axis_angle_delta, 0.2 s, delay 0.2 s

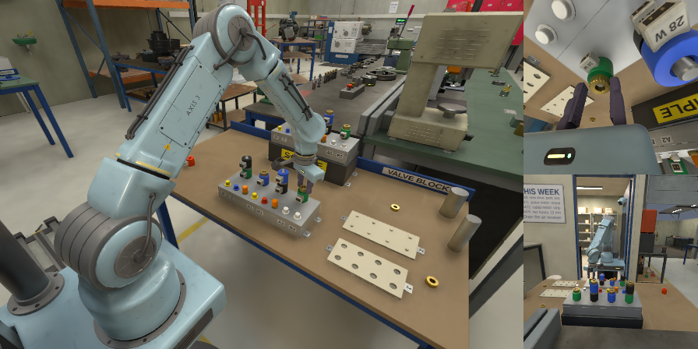R 585 -67 116, 0 0 -100, 43 90 0, 35. Base. Camera -3 -343 572, 67 50 -55, 60 -80 0

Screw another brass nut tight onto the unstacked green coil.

position: -1.4 0.1 0.0; rotation: 0.00 0.00 1.00 51.2
base: 0.0 0.0 0.0
